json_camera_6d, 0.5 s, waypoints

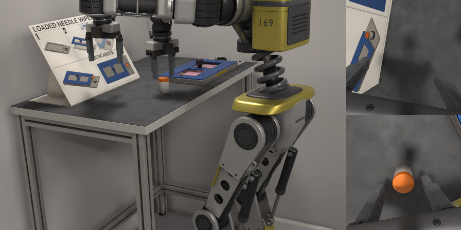R -33 -145 1821, 4 95 30, 79 -22 57, 61. L -230 -193 1756, 4 95 30, 87 11 -48, 110. Base. Camera 485, -4 -95 -31
{"right": {"position": [-0.033, -0.145, 1.821], "rotation": [-0.608, -0.218, 0.763, 0.793, -0.217, 0.570], "gripper": 0.061}, "left": {"position": [-0.230, -0.193, 1.756], "rotation": [0.491, -0.286, 0.823, 0.870, 0.113, -0.480], "gripper": 0.110}, "base": [0.000, 0.000, 0.000]}

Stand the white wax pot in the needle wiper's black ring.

{"right": {"position": [-0.031, -0.113, 1.831], "rotation": [-0.608, -0.220, 0.763, 0.793, -0.216, 0.569], "gripper": 0.056}, "left": {"position": [-0.230, -0.193, 1.756], "rotation": [0.491, -0.286, 0.823, 0.870, 0.113, -0.480], "gripper": 0.110}, "base": [0.000, 0.000, 0.000]}
